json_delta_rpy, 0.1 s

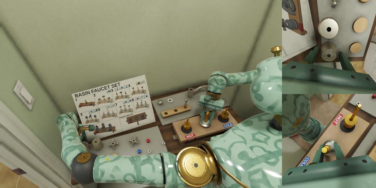R 359 8 936, -39 33 -86, 64 77 1, 31. L 422 653 894, 0 0 -100, -97 25 0, 67. Base. Camera -97 381 1675, 71 -9 -70, -23 -97 -10

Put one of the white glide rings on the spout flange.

{"right": {"grip": 0.25}, "left": {"position": {"x": 0.8, "y": -0.1, "z": -0.2}}}
